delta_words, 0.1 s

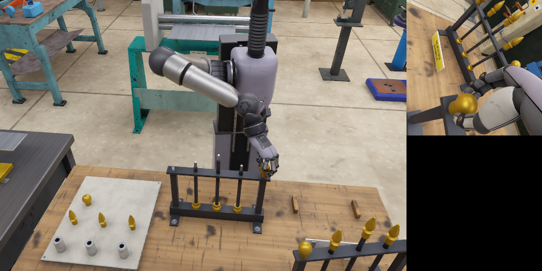R 187 675 706, 0 100 0, 54 0 -84, 27, tips 13 16 105, 20 55 106, 5 56 106, -8 34 55. Base. Camera 906, 0 61 79, 100 0 0

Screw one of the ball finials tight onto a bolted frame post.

R away 1 close 17t501519495i499494498m500493497r500500497 B500500500
